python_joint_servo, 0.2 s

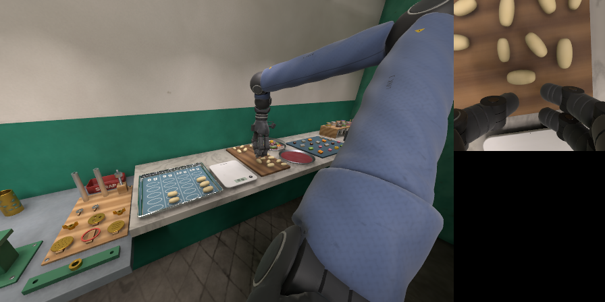R joints 20 134 -33 108 -70 37 -45, 381 -801 85, 0 2 -100, -75 66 1, 23, tips 0 -23 177, 15 22 178, -15 22 178. Torso joints 373. Base. Head -56 22. Camera 103 -84 406, 52 -77 -38, -83 -56 0
arm.servo_j([0.353, 2.342, -0.576, 1.879, -1.219, 0.653, -0.785])
arm.gripper.move(0.023)
arm.move_thumb(0.000, -0.023, 0.177)
arm.move_index(0.015, 0.022, 0.178)
arm.move_middle(-0.015, 0.022, 0.178)
torso.move(0.373)
base.move(0.000, 0.000, 0.000)
head.move(-0.980, 0.388)

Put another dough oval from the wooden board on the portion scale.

arm.servo_j([0.351, 2.340, -0.650, 1.797, -1.213, 0.650, -0.865])
arm.gripper.move(0.022)
